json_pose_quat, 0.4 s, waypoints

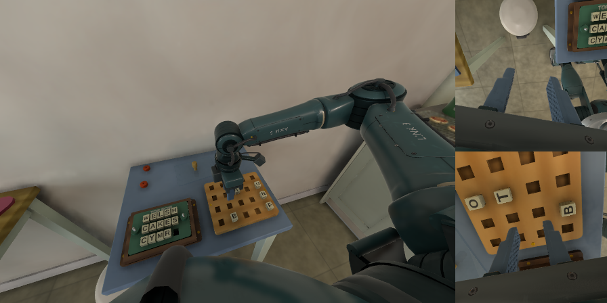R 380 -109 84, -1 0 -100, -100 -1 1, 32. L 341 335 284, 0 1 -100, -32 -95 -1, 44. Base. Camera 110 -25 496, 72 -22 -65, -29 -96 0
{"right": {"position": [0.380, -0.109, 0.084], "rotation": [0.003, 0.712, -0.702, -0.002], "gripper": 0.032}, "left": {"position": [0.341, 0.335, 0.284], "rotation": [0.003, -0.987, 0.163, -0.001], "gripper": 0.044}, "base": [0.000, 0.000, 0.000]}

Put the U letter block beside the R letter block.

{"right": {"position": [0.409, -0.221, 0.072], "rotation": [0.004, 0.712, -0.702, -0.002]}, "left": {"position": [0.341, 0.335, 0.283]}}
